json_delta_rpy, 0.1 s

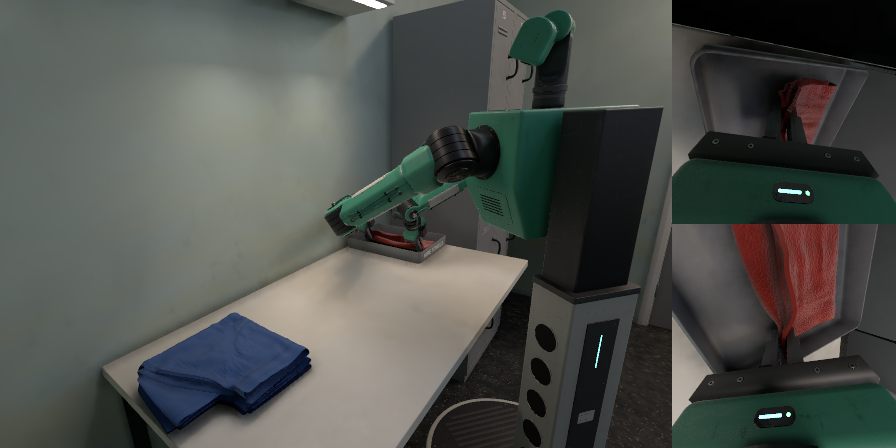R 552 97 42, 31 -39 -87, 54 -68 50, 9. L 744 248 46, 32 -39 -86, 53 -68 50, 9. Base. Camera -739 725 572, 94 -20 -29, -22 -97 -4

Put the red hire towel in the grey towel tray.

{"right": {"position": {"x": -0.6, "y": 0.4, "z": 0.9}, "grip": 0.22}, "left": {"position": {"x": -0.5, "y": 0.2, "z": 0.6}, "grip": 0.22}}
